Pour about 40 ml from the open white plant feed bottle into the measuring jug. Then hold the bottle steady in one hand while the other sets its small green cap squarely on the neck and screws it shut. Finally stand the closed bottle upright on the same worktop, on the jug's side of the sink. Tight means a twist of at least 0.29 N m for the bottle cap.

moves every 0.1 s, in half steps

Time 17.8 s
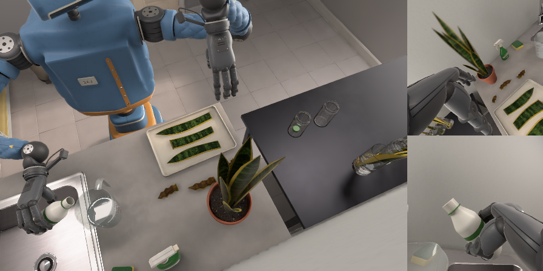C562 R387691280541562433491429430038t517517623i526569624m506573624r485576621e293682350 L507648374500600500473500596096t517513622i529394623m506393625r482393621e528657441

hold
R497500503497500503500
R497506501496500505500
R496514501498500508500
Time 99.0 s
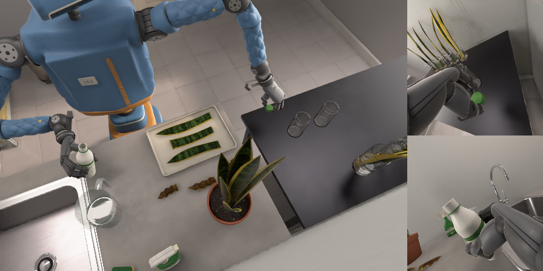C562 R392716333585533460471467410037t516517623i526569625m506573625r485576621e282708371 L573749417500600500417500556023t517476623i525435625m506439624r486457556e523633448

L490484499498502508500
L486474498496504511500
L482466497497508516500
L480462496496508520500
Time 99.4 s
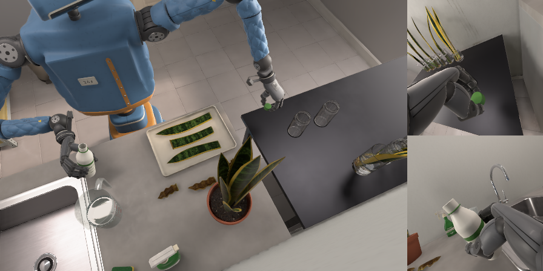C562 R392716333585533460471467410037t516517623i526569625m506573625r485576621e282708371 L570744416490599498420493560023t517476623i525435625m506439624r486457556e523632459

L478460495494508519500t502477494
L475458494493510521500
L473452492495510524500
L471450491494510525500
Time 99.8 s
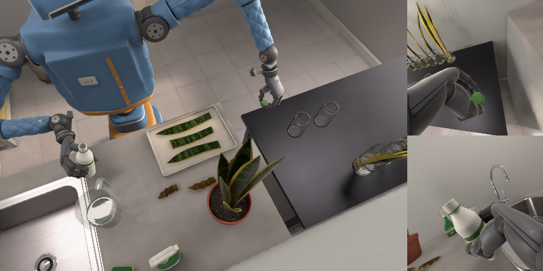C562 R392716333585533460471467410037t516517623i526569625m506573625r485576621e282708371 L564735415473596495427483566023t516477624i525436625m506439624r486457556e521635477

L471450491494512525500e496516534
L473454492493512523500e498512520
L479460493493508521500
L482470497497506518500
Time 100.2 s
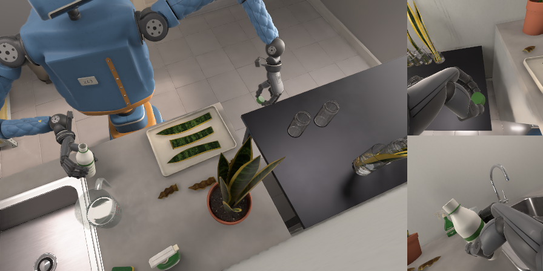C562 R392716333585533460471467410037t516517623i526569625m506573625r485576621e282707371 L559726413457590493435474572023t516477624i525436625m506439624r486457556e520638483

L488478498498504512500
L492486500498502506500
hold
hold
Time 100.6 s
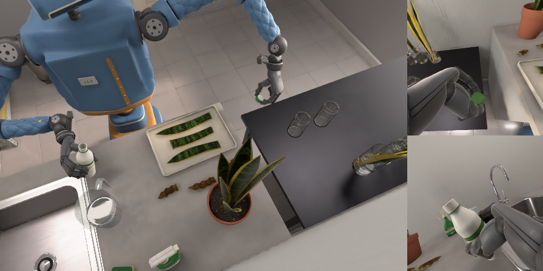C562 R392716333585533460471467410037t516517623i526569625m506573625r485576621e282707371 L558724412453588493438472573023t516477624i525436625m506439624r486457556e520639484

hold
hold
Le501516511
Le502530520
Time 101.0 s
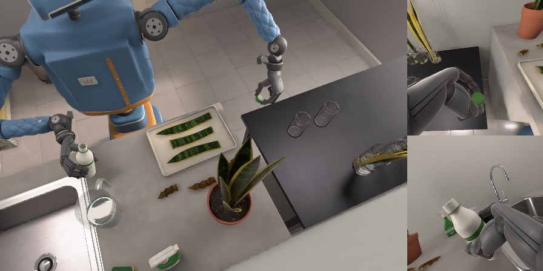C562 R392716333585533460471467410037t516517623i526569625m506573625r485576621e282707371 L558724412453588493437472573023t516477624i525436625m506439624r486457556e520640485

Le501526517
Le500522515
Le502530515
Le500526515
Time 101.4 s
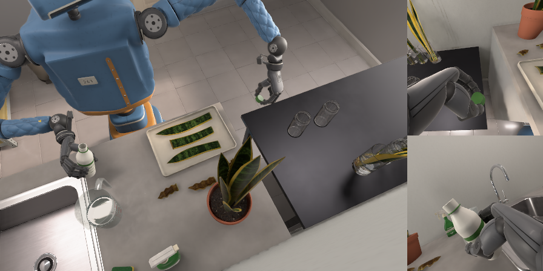C562 R392716333585533460471467410037t516517623i526569625m506573625r485576621e282707371 L558724412453588493437472573023t516477624i525436625m506439624r486457556e520646489

Le501526511
Le501526509
Le501528509
Le499524510
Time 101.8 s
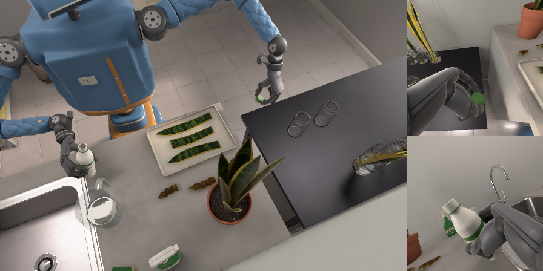C562 R392716333585533460471467410037t516517623i526569625m506573625r485576621e282707371 L558724412453588493437472573023t516477624i525436625m506439624r486457556e520651491

Le500526508
Le500528508
Le500528506
hold
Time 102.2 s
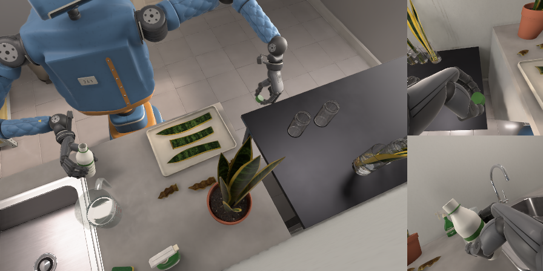C562 R392716333585533460471467410037t516517623i526569625m506573625r485576621e282707371 L558724412453588493437473573023t516477624i525436625m506439624r486457556e520657494

hold
hold
L487490494499502497500
L476484484497504497500e499502502
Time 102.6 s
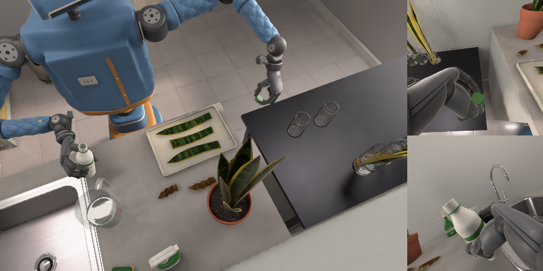C562 R392716333585533460471467410037t516517623i526569625m506573625r485576621e282707371 L556723411454589493438473574023t516477624i525436625m506439624r486457556e520657494

L461474471495506496500e499504502
L448466459494508494500
L434458448494510494500
L424454441492512493500
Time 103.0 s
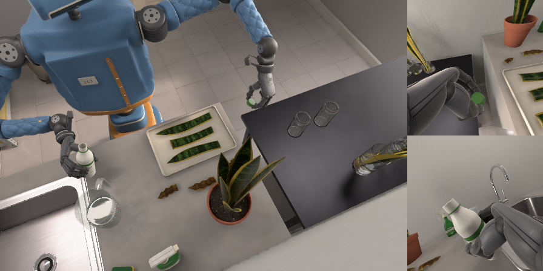C562 R392716333585533460471467410037t516517623i526569625m506573625r485576621e282707371 L545716401457590492442479579023t516477624i525436625m506439624r486457556e519657494

L421452438490512493500t504473492i499515495m500510496
L421450438490512493500t503474492m500509496
L419450437490512493500t504473492m500510496
L420452435490512493500t503475492m500509496
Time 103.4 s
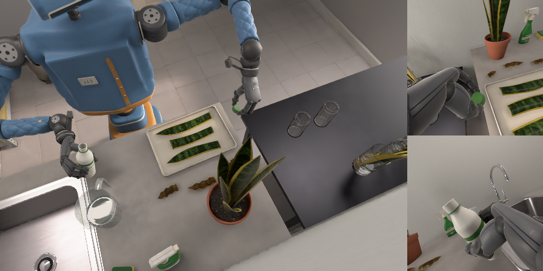C562 R392716333585533460471467410037t516517623i526569625m506573625r485576621e282707371 L528706387462592489448489585023t516476624i525436625m506439624r486457556e521657491

L421452436490512493500t504473492m500510496
L421452438490512493500t504475492m500509496
L421452438490512493500t503477494i499514496
L421450438490512493500
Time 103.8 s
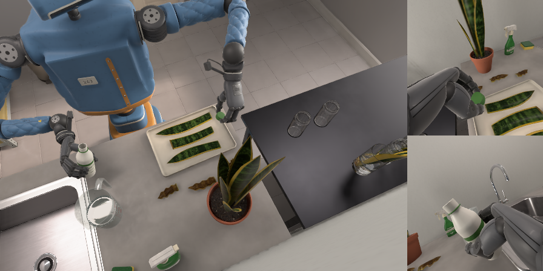C562 R392716333585533460471467410037t516517623i526569625m506573625r485576621e282707371 L511697372467593486456498590023t516476624i525435625m506438624r486457556e526660481

L420452440490512493500
L419454444492512493500t503477493
L415460451492510493500t503476493
L408464459492510493500e508506414
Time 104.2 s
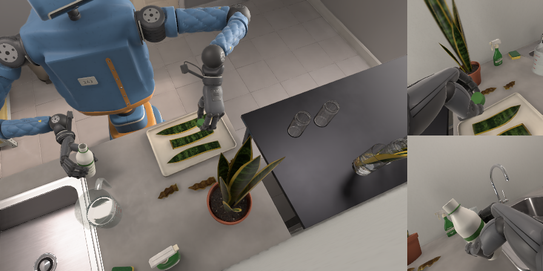C562 R392716333585533460471467410037t516517623i526569625m506573625r485576621e282707371 L494688360470594483464506593023t516476623i525435625m506438624r486457556e529664464

L399472473494510494500
L394476484493508496500t503473492i499516495m500510496
L390482489493506496500t503475492i499515495m500509496
L390482489495506496500t504472491i499517494m500511495
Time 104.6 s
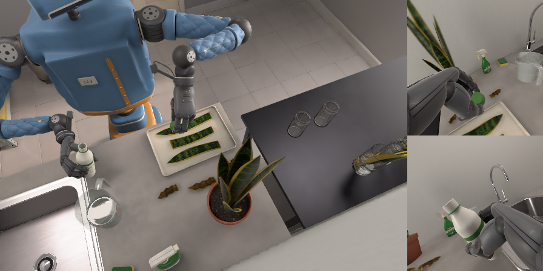C562 R392716333585533460471467410037t516517623i526569625m506573625r485576621e282707371 L471683356473594480469512594023t516476623i525435625m506438624r486457556e529665446

L390484491495508496500t504469489i499518493m500512494
L389484493495508496500t505468488i498519493m500513494
L389484493495508496500e458486391
L392484492495506496500
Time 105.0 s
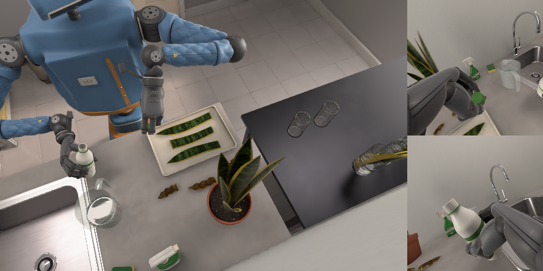C562 R392716333585533460471467410037t516517623i526569625m506573625r485576621e282707371 L447680353475594478475516595022t516476623i525435625m506438624r486457556e523664422

L392484492495506496500
L389484493495508494500
L389484493495508496500
L394486492495506496500t504475493i499516495m500510496e415472417
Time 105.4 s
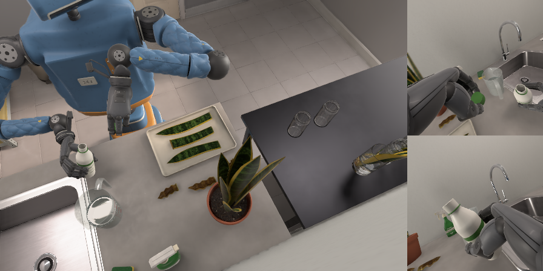C562 R392716333585533460471467410037t516517623i526569625m506573625r485576621e282707371 L424678350477594476480520596022t516476623i525435625m506438624r486457556e507659399

L402490491495506496500t503477494i499514496m500508497
L411498489495506496500
L425512485i499515495
L439518481498502499500
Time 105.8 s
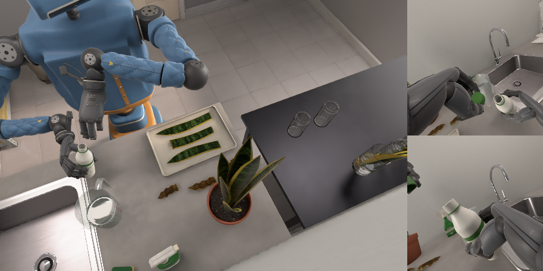C562 R392716333585533460471467410037t516517623i526569625m506573625r485576621e282707371 L405679347479594474484523596023t517476624i525435625m506438624r486457556e490656386

L452522481
L463522484
L476516490
L487508496
